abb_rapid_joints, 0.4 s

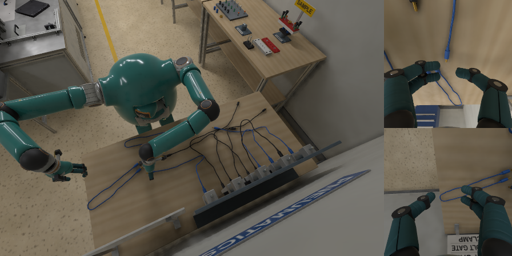R joints -16 105 45 116 108 -94 -58, 345 -421 176, 1 0 -100, 0 100 0, 50, tips 0 -34 146, 12 33 147, -12 33 147. L joints 118 26 -89 90 105 -66 -101, 416 -117 79, -2 -16 -99, 99 -11 0, 26, tips 0 22 129, 12 -21 130, -12 -21 130. Torso joints 448. Base. Camera 708 -23 974, -42 20 -88, 40 92 2
T_ROB_R: MoveAbsJ [-16.5,104.9,45.1,115.7,107.7,-93.6,-58.4], vmax, fine, tool0;
T_ROB_R: g_MoveTo 49.8;
T_ROB_R: Set_thumb [0.0,-33.8,145.6];
T_ROB_R: Set_index [11.5,33.0,146.6];
T_ROB_R: Set_middle [-11.5,33.0,146.6];
T_ROB_L: MoveAbsJ [117.7,26.1,-89.4,90.3,104.8,-66.4,-100.7], vmax, fine, tool0;
T_ROB_L: g_MoveTo 26.0;
T_ROB_L: Set_thumb [0.0,22.0,129.4];
T_ROB_L: Set_index [11.5,-21.1,130.1];
T_ROB_L: Set_middle [-11.5,-21.0,130.3];
Set_torso [448.2];
Set_base [0.0,0.0,0.0];

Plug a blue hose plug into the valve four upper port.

T_ROB_R: g_MoveTo 50.4;
T_ROB_R: Set_thumb [0.0,-34.1,145.6];
T_ROB_R: Set_index [11.5,33.4,146.7];
T_ROB_R: Set_middle [-11.5,33.4,146.7];
T_ROB_L: MoveAbsJ [113.2,22.7,-91.5,89.0,99.8,-63.3,-102.7], vmax, fine, tool0;
T_ROB_L: g_MoveTo 26.2;
T_ROB_L: Set_thumb [0.0,21.9,129.4];
T_ROB_L: Set_index [11.5,-21.5,129.9];
T_ROB_L: Set_middle [-11.5,-21.2,130.1];
